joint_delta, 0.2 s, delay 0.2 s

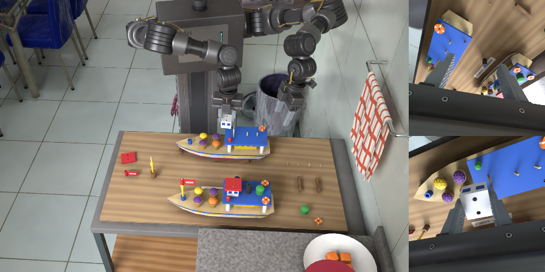R joints 119 -7 -109 94 -65 28 30, 463 41 199, -1 0 -100, 31 95 -1, 39. L joints 125 32 -117 94 -68 34 69, 560 227 274, 2 -22 -98, 100 9 0, 70. Torso joints 692. Base. Camera 1683 -233 1328, -71 11 -70, 16 99 -1

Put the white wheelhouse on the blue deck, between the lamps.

R499452488441509514440461 L500500501501500499502500 B500500500
